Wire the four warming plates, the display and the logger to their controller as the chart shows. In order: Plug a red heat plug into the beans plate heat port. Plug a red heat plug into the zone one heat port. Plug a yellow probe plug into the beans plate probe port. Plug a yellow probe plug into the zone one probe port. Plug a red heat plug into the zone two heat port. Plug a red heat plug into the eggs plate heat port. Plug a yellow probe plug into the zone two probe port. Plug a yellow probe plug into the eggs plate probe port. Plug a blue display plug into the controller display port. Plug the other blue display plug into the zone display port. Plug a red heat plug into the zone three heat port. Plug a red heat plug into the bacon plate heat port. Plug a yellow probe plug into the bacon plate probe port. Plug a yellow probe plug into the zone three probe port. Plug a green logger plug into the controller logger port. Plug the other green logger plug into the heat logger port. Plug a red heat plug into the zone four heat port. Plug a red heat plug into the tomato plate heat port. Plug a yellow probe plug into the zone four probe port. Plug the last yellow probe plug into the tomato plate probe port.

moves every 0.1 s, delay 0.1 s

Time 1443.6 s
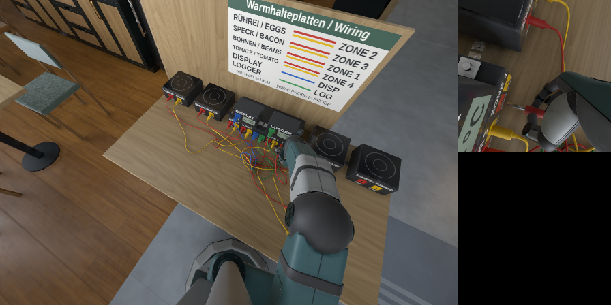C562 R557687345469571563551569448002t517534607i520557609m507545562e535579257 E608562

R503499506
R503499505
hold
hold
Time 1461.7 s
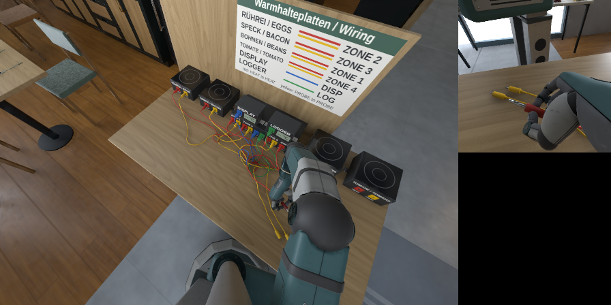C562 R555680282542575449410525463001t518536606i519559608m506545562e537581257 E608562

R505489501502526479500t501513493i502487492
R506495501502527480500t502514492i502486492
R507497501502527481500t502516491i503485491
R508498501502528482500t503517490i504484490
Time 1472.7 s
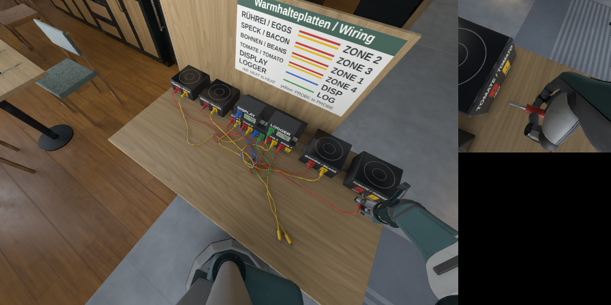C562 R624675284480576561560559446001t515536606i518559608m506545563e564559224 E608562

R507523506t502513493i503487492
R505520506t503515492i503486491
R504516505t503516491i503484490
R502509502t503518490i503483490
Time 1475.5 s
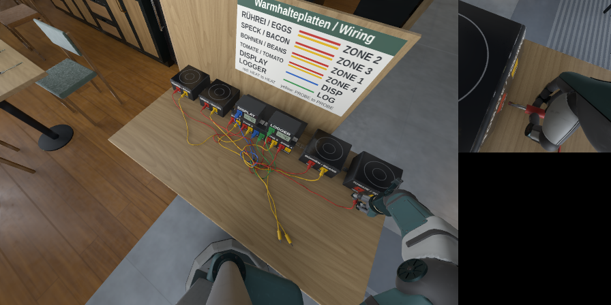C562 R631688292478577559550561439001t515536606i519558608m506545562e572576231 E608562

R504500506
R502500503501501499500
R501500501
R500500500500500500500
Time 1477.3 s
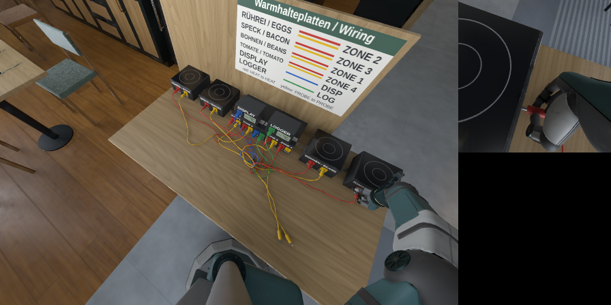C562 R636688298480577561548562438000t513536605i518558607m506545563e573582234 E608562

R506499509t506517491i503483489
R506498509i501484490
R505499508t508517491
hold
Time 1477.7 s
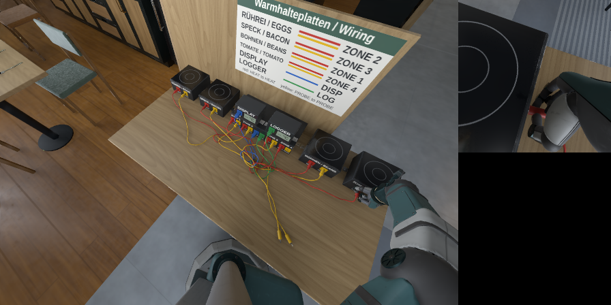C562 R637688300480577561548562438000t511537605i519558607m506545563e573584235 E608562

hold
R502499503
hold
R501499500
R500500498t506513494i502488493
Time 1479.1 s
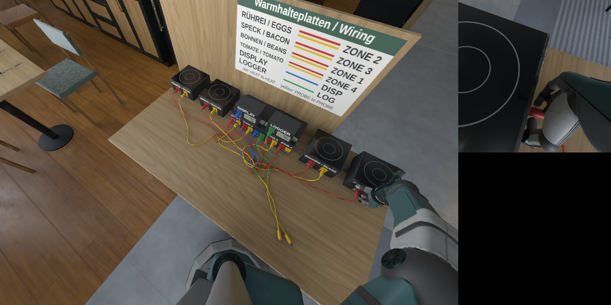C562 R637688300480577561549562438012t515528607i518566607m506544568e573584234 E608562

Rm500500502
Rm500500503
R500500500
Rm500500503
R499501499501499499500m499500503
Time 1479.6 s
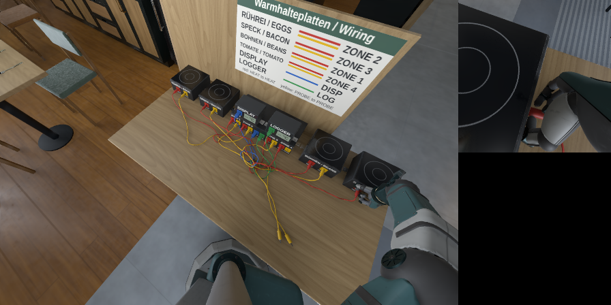C562 R637688300480577561549562438012t517528606i517566607m507544573e573584234 E608562

R497501498501497498500
R495502496502496497500
R495502495502495496500
R496502496502495496500
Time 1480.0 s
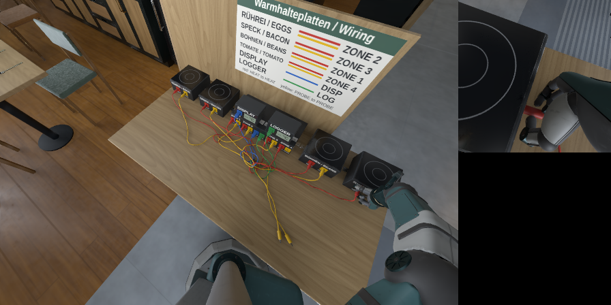C562 R636688298480576561554561442011t517529606i518566607m506543575e573582234 E608562

R497501497501497497500i500499500
Rm501500500
hold
R500500500500500500500
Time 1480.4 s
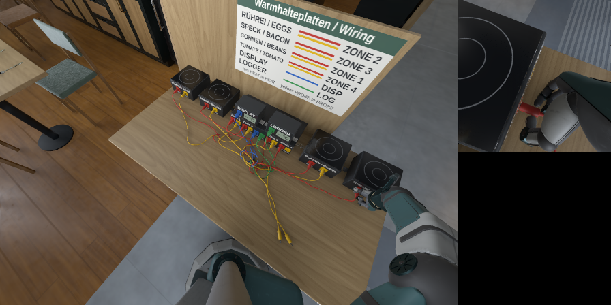C562 R635688297480576562558560445011t517529606i518566607m506543575e572579233 E608562

Rt500504500i500495500m500500499
hold
Rt500504500i500495500
Ri500495500
Rt500501500i500495500
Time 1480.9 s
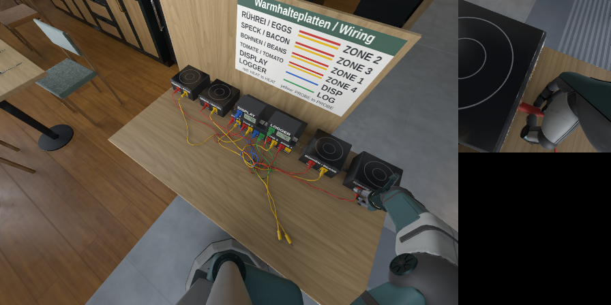C562 R635688297480576562558560445005t517532606i518561608m506543574e572579233 E608562

Rt500497500i501495500
Rt501501499i501497498
Rt501509495i502491494m500500497
Rt502516492i503486490
Rt502516491i503486490m500500497
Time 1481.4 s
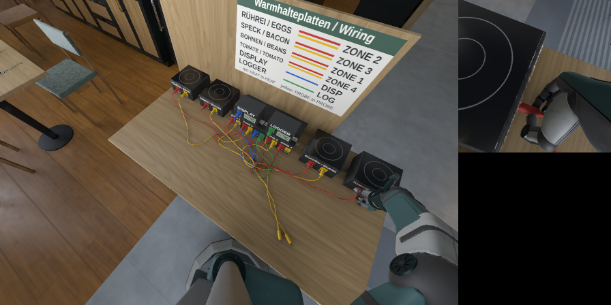C562 R635688297480576562558560445002t518533605i519557607m506543573e572579233 E608562

Rt502517492i503484491m500500497
Rm500500497
Rm500500497
Ri503484490m500500497
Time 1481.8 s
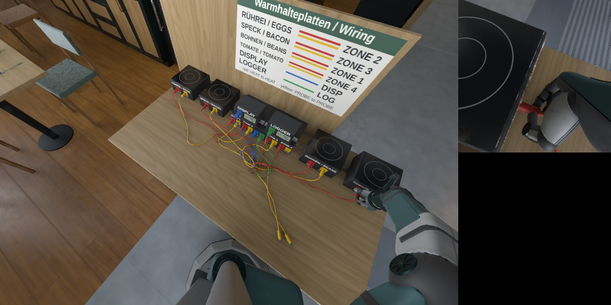C562 R635688297480576562558560445001t518534606i519556607m507543569e572579233 E608562

hold
Rm500500497
hold
R500500501
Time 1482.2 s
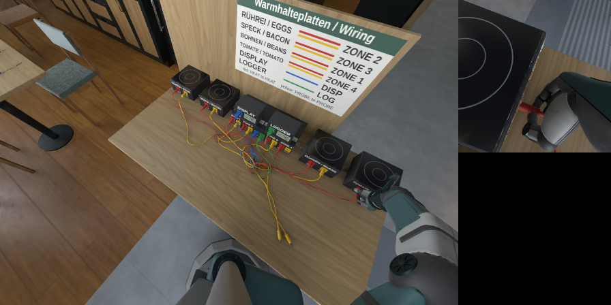C562 R635688297480576562558560445001t518534606i519556607m507543566e572579233 E608562

R501499503m500501498
R503499505
R504499506
R504499507
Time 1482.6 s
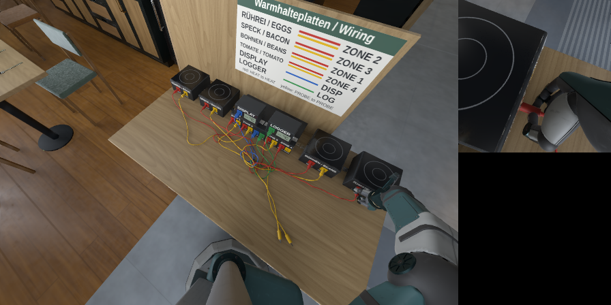C562 R635688298480576562558560445001t517535605i519557607m507544564e572580233 E608562

R504498508
R505498508
hold
R504499507
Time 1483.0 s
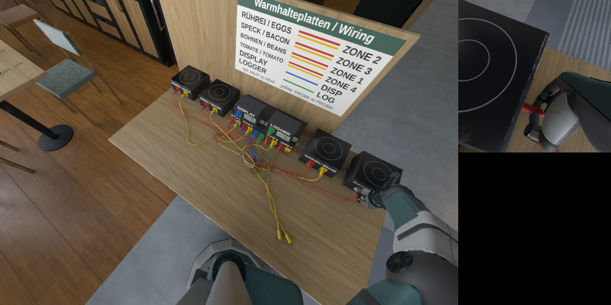C562 R636688299480576562557560445000t515535605i519557608m507544563e573581234 E608562

hold
hold
R502499504
R501500501t504512494i503487492
Rt501504498i501495498
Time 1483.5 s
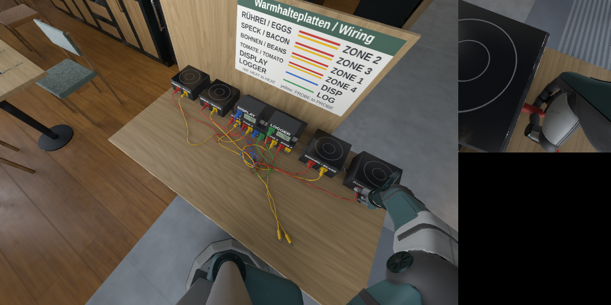C562 R636688299480576562558560445000t515535605i518557608m507544563e572580233 E608562

Rt499499500i500501500
Rt499497500i500502500
R501500502500500500500t500494500i500504500
Rt502492501i499508499m500499505
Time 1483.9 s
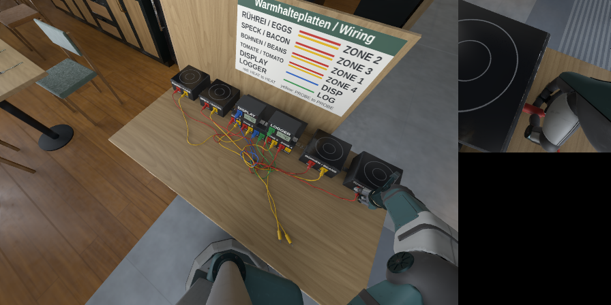C562 R636688299480576562558560445004t514533605i518560608m507544563e572580233 E608562

Rt503494501i499508499m500499507
R500500499t502498502i499504500m500499507
Rt502501501m500500506
Ri500499500
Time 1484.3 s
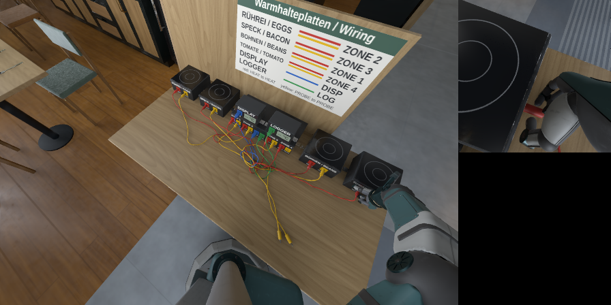C562 R636688299480576562558560445013t516527606i517567608m507543570e572580233 E608562

R499500500i500499500
Rm499501503
hold
R500499500
R502494495500501500500m500500503
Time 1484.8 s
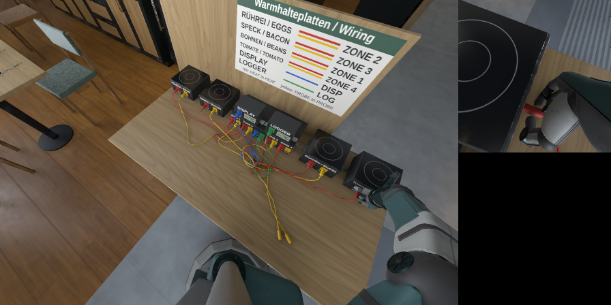C562 R636688299480576562558560445012t517528606i517566608m506544574e572580233 E608562

R503487490t500496500i500503500
R502481486500502500500m501500500
R499477484m500500499
R493471482499499500500
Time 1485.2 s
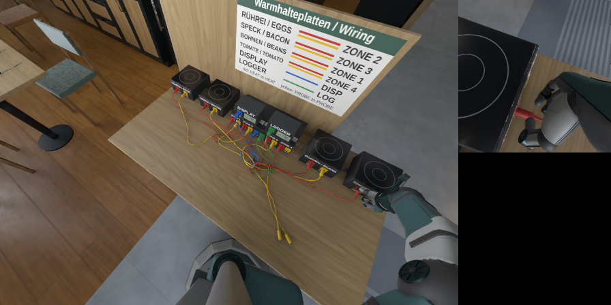C562 R637682294482576562557560444016t517525606i517569608m506544575e572575231 E608562

R486467482497494501500
R480472486494483502500
R478481491491473503500
R477487494490468503500
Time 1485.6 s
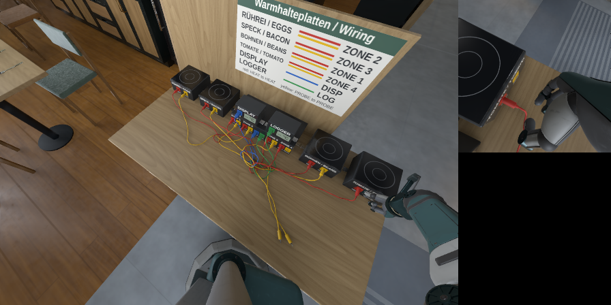C562 R628669286467580550568557453017t517525606i517569608m506543575e566562225 E608562

R477489495491467504500
R477491495491467505500
R477493496492467505500
R477496496493468505500
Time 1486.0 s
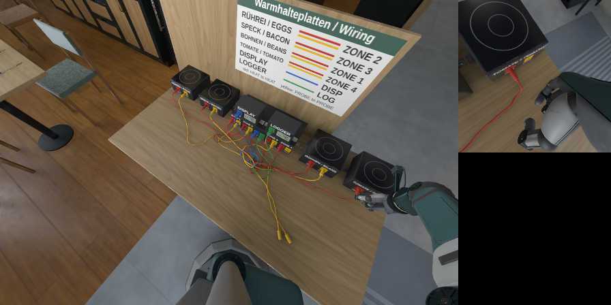C562 R617665283445582517580557484017t517525606i517569608m506543575e564561225 E608562

R477498496494467506500
R477499496495467506500
R477500496495468507500
R476500495496468507500
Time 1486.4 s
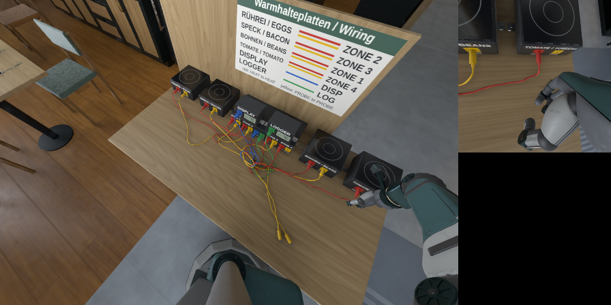C562 R608664280438577485576563515017t517525606i517569608m506543575e563561227 E608562

R476501495497468508500
R476501495497467508500
R476501495497467509500
R476501495498468509500
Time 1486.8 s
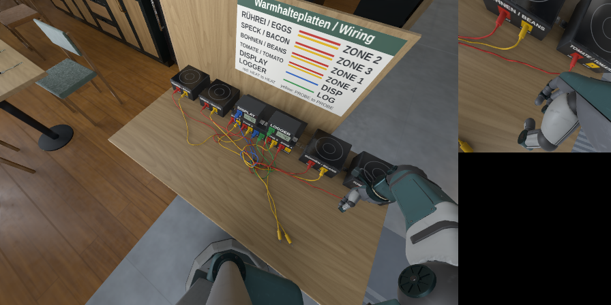C562 R597664277446569451552573545017t517525606i517569608m506543575e560562231 E608562

R476501494498469510500
R476500494498469510500
R476500494499468511500
R476500493499468511500
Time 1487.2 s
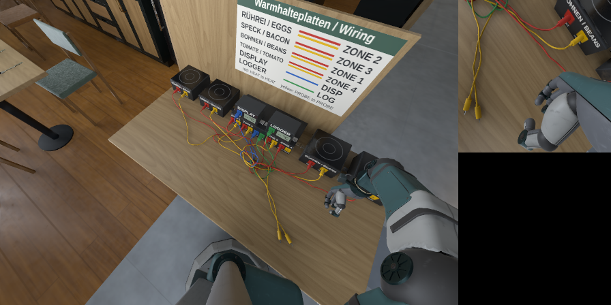C562 R587664274467561428515579560017t517525606i517569608m506543575e557562234 E608562

R476501493499469512500
R476500493499469512500
R476500492500469513500
R476500492500470513500
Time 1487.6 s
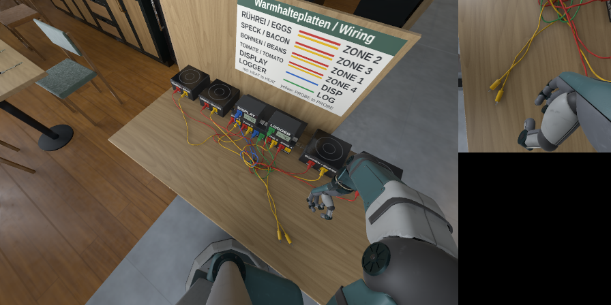C562 R577664271494557418471578556017t517525606i517569608m506543575e552562238 E608562

R477500492500470514500
R477499491500470515500
R477499491500471515500
R477500491500471515500
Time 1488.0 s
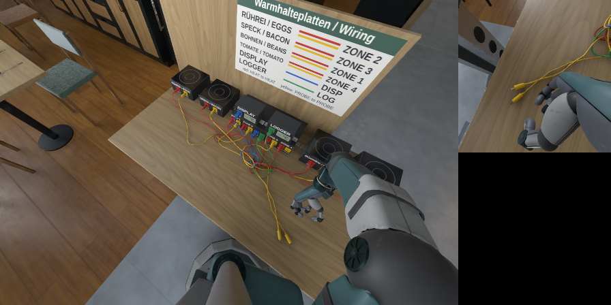C562 R566664267523559423430566530017t517525606i517569608m506543575e544559240 E608562

R477500491499471516500
R477501490499471517500
R478502490499472517500
R478504490499472518500
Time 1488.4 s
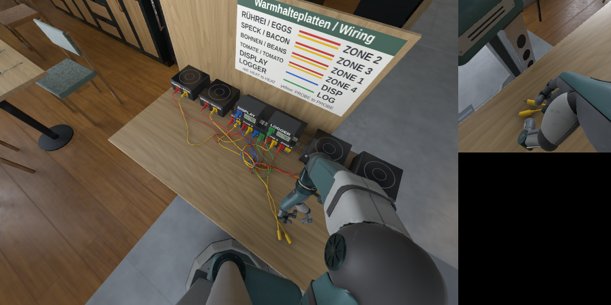C562 R557665264537566435412548498017t517525606i517569608m506543575e539558242 E608562

R478507490499472519500
R479508490499473519500
R479509491498474519500
R480514491498475519500
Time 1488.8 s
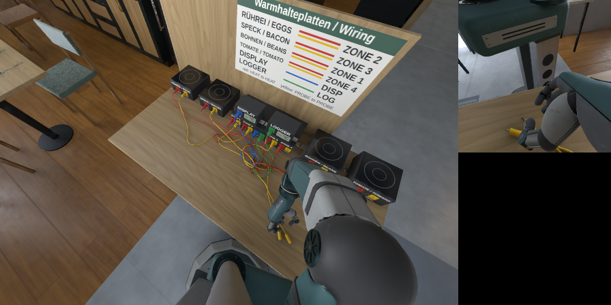C562 R547668261542576451411522459017t517525606i517569608m506543575e533558244 E608562

R483521492498478518500
R489529495499485513500
R494534497499492507500
R498529498500497503500
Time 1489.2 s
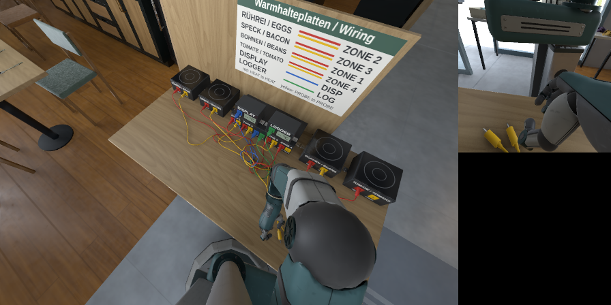C562 R540681258535584460424501435017t517525606i517569608m506543575e529566251 E608562

R500519499
R500509500
R500503500
hold
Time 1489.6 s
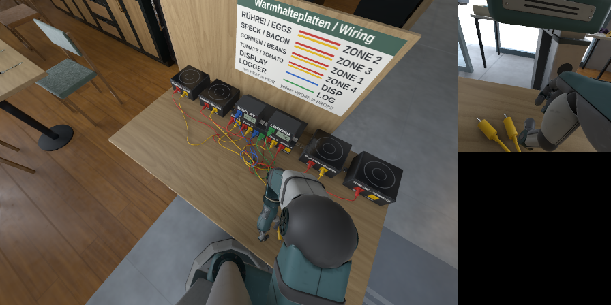C562 R540687258535585460425500434017t517525606i517569608m506543575e530570253 E608562

hold
R507501495500503500500t500504500i500496500
R514504490500505500500t500505499i500495499m500500499
R519506485500508500500t500504500i500496500
R521508484500509500500t500505498i501495498m500500499
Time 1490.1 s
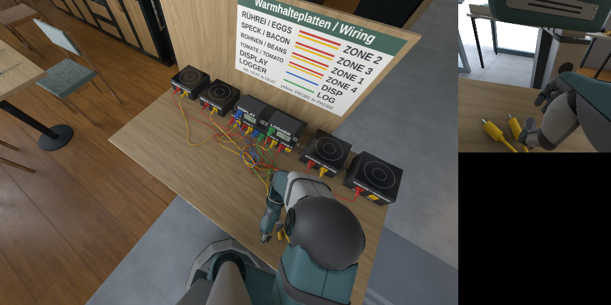C562 R544688255533585459421500438012t517528606i517566607m506543574e535570252 E608562

R515510489500506500500t500500501i500499500m500500501
R508513494500503500500t500502499i501495498m500500499
R502514498t500498501i500502501m500500501
R500513501
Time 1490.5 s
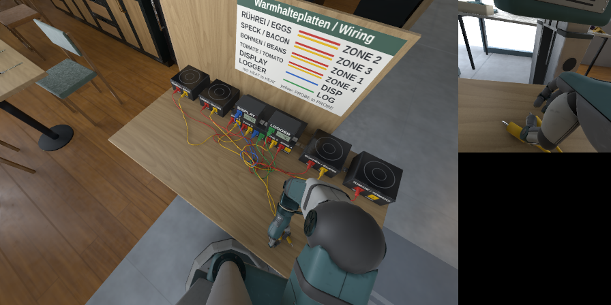C562 R549692251529585456416500445008t517530606i518563607m506543574e540573252 E608562

R500511505i499503501
R501509509499499501500t495498502
R502508511499498502500
R502507510499498502500t493496503
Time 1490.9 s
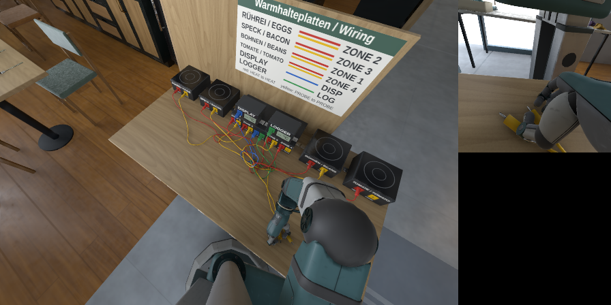C562 R549695254531585457417502444008t521531605i517565607m506543574e539576254 E608562

Rt496498501
R501502500t498504501i500496501
Rt499504500
hold
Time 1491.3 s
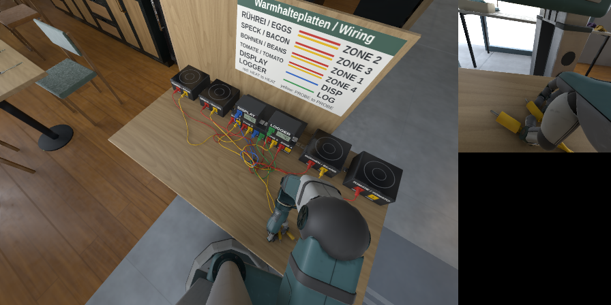C562 R549695256530585457418500443008t518530606i518564608m506543574e540577254 E608562

hold
Rt500505497i501494497m500500499
Rt501511494i503488494m500500497
Rt501517491i503483491
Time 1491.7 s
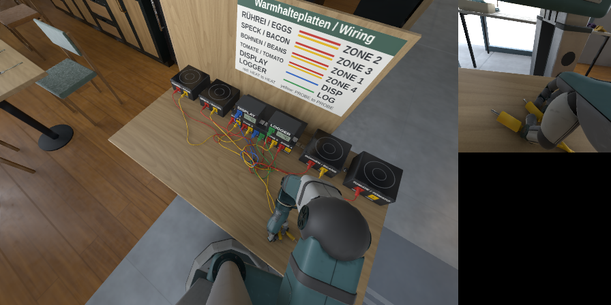C562 R549696256530585457418500443005t518532606i518561607m506543574e540577254 E608562

Rt501517492m500500497
Rt501516493i501486492m500500497
Rm500500497
R499501500t501516492i500485491m500500497
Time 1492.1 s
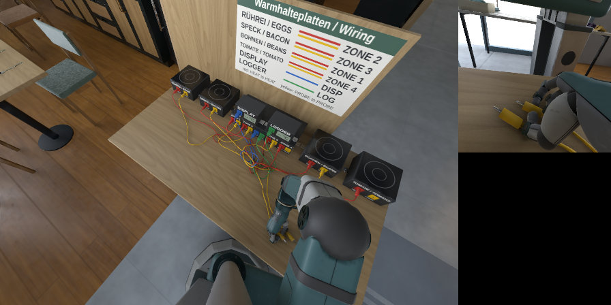C562 R550696256530585457418500443000t518536604i521558607m506543570e540577254 E608562

Ri502484491m500500497
hold
Rm500500497
hold
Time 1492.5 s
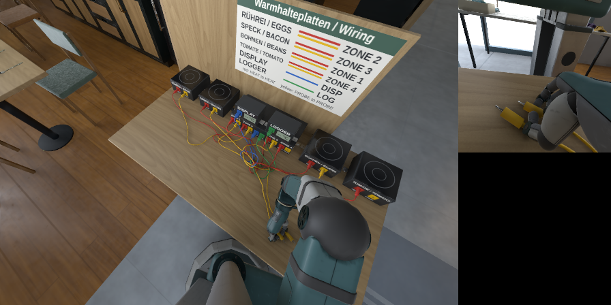C562 R549696256530585457418500443000t518536604i518558607m506543566e540577254 E608562

R499499501
R499492501t502516492m500501498
R499484500
R499481499t502514493i503485492
